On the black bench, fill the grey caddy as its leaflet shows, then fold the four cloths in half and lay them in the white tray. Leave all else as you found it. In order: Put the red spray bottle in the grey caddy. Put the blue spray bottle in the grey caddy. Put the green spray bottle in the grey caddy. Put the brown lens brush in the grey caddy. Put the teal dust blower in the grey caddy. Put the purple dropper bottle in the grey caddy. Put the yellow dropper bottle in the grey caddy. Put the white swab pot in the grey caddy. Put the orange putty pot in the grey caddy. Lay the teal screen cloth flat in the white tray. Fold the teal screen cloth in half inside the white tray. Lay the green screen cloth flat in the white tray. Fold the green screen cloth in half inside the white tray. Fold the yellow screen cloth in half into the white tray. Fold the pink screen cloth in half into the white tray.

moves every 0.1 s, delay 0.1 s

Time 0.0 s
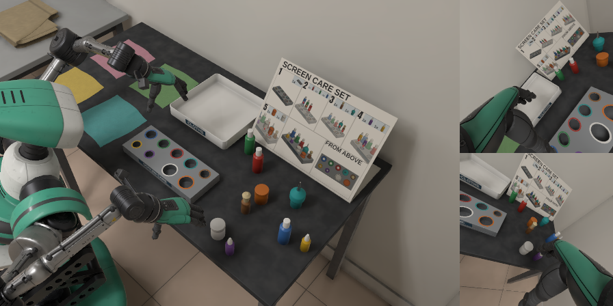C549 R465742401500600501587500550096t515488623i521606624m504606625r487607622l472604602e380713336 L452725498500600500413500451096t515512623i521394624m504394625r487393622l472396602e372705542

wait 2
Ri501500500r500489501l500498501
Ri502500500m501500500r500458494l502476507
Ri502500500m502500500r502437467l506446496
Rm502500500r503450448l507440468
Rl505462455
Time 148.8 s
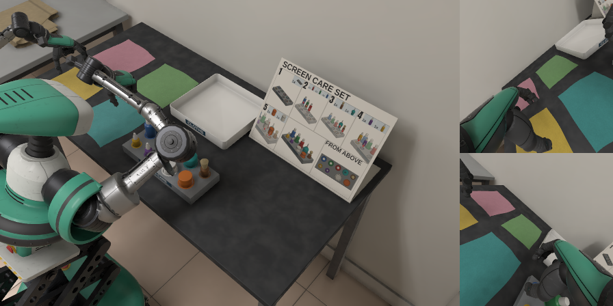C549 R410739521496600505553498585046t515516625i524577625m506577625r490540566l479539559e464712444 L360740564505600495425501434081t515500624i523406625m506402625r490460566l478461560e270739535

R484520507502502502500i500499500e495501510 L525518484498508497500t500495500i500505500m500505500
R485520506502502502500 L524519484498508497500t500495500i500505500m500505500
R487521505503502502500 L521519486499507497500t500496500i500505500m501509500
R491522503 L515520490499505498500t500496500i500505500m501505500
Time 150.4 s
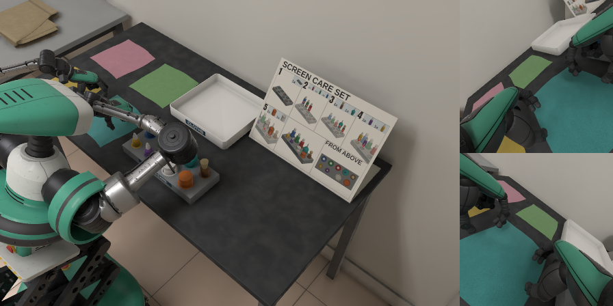C549 R400772525490599510556497583045t515517625i524576625m506577625r490540566l479539559e463722454 L375772554509599490415503447043t515482624i524424625m506424625r490460566l479461560e268744534

hold
hold
hold
R501500500 L501499499
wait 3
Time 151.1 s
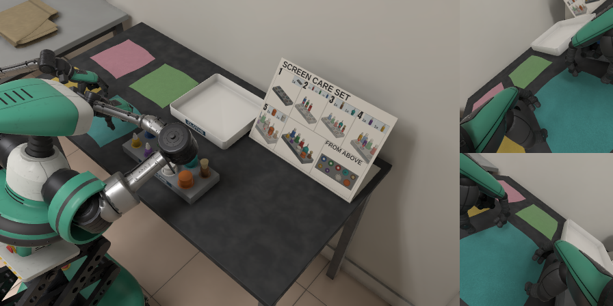C549 R400772525490599510556497583045t515517625i524576625m506577625r490540566l479539559e463722453 L376771553510599490415503447044t515483624i524424625m506423625r490460566l479461560e268744534

R499502499 L500502500
R499505499 L500506499
R499509499 L500510498
R499511500 L500512497
R499511500 L500512497
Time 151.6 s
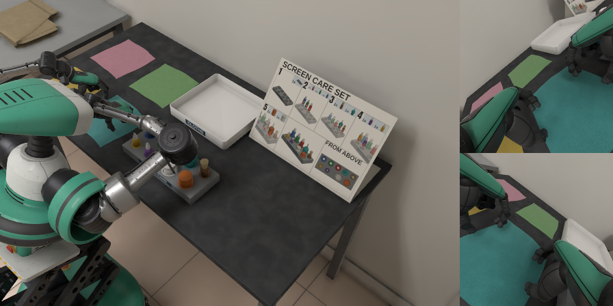C549 R400774525490599509556498583045t515517625i524576625m506577625r490540566l479539559e464723454 L376774553510599490415503447044t515483624i524424625m506423625r490460566l479461560e268744533

R499509499 L500510498
R500507499e500500500 L500507499
R500505500 L500505500
R500503500 L500504500
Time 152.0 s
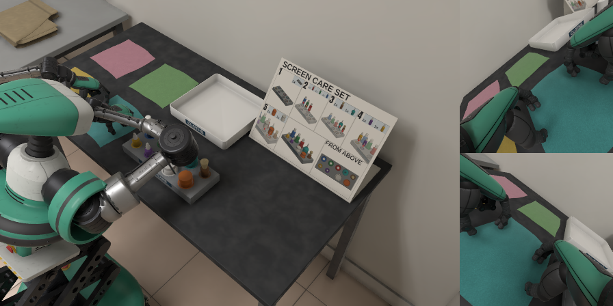C549 R399778525490599509556498583045t515517625i524576625m506577625r490540566l479539559e464725455 L376778552510599490415503447044t515483624i524424625m506423625r490460566l479461560e267745533

R500502500
R500502500
hold
L500502500
hold
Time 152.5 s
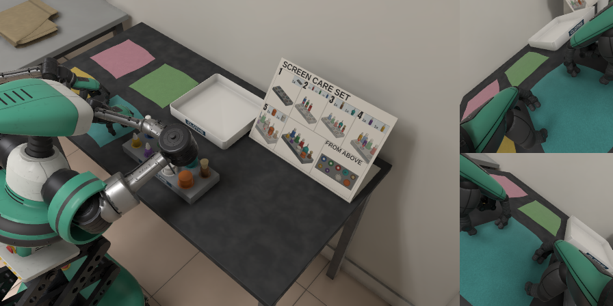C549 R399779525490599510556498583045t515517625i524576625m506577625r490540566l479539559e464725455 L376779552509599490415503447044t515483624i524424625m506423625r490460566l479461560e267745533

Rt500502500i500498500m500498500 Lt500498500i500502500m500502500
Rt500505500 Lt500495500r500500499
Rt501512498i499494499m500495499r500501498l500500498 Lt500498500r499500500
Rt501520496i499491498m500492498r500500497l500500497 Lt500495500i500502500m500502500r500500499l500500499
Rt500500499i500501500m500500501r500500501l500500501 Lt501489498i499504499m500504499r500500497l500500498
Rt499492501m500503501l500500502 Lt501487498i499505499m500505499l501500497
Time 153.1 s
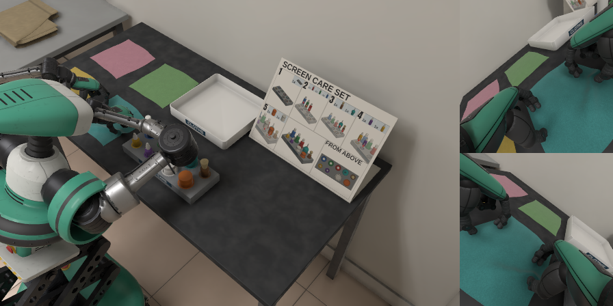C549 R399779525490599509556498583029t516527623i523570624m506571624r490540564l479539558e464725455 L376779552509599490415502447041t515482624i524426625m506426625r490460566l479461560e267745533

Rt499488502 Lt500499500i500498500m500499500r500500501l500500501
Rt500491502m500504501 Lt500505501m500497501
Rt500496501i500498500m500499500 Lt500503501i501498501m500499501
Rt500502500i500498500 Li500500501m500500501
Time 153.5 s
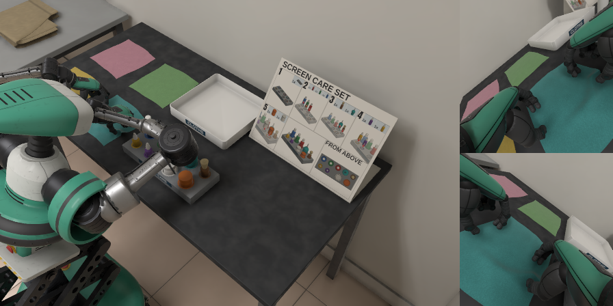C549 R400779525490599510556497583037t515523624i523574625m506575625r490540566l479539559e464725455 L376779552509599490415503447035t515477624i523426625m506427625r490460566l479461559e267745533

Rt500507499i500496500m500495499r500500497l500500498 Lt500497500i500503500m500502500r500500499l500500499
Rt499498500i500499500m500499500r499500500l501500500 Lt500492499i500505499m500505499r500500497l501500497
Rt500499500i500498500m500498500r500500501l500500501 Lt500491499i500505499
Rt500501500r500500501l500500501 Lt501488497i499506499m500506498r500500497l501499497
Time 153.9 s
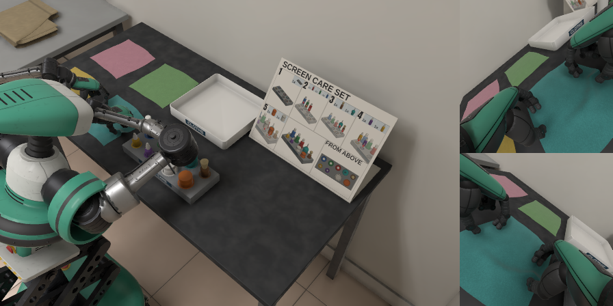C549 R399779525490599509556498583031t515525624i523571625m506571625r490540565l479539558e464725455 L376779552509599490415503447032t515476624i524429625m506429625r490460565l479461558e267745533

Rt500507499i500497499m500497499r500501498l500500498 Lt500502501i500499501m500498501r500500502l500500502
Rt501513498i500494499m500494499r500500497 Lt499503501i500498501m500499501r500500503
Rt502520495i499491498m500491497r500500497l501500497 Lt500500501i501500500m500500501r500500502l500500502
Ri499492499m500492498r500500497l501501497 Lt500497499i500504499m500503499r500500498l500500498
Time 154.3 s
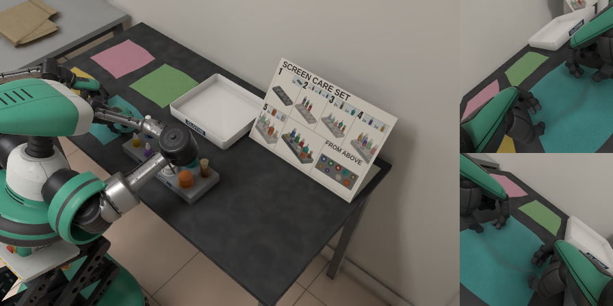C549 R399779525490599509556498583018t516533622i523566624m506566624r490540564l479539557e464725455 L376779552510599490415503447023t516470623i523431625m506433624r490460565l479461559e267745533

Rt500506498r500500497 Lt500498500m500502500r500500497
Rt498485505i501505502m500505503r500500502l500500504 Lt500494498i499504499m500504499r500500497l501500497
Rt498484505m500506503 Lt500493498m500504499r500500497l501499498
Rt499492503i501503501m500503502r500500504 Lt501487496i499506499m500506498r500500497l501499498
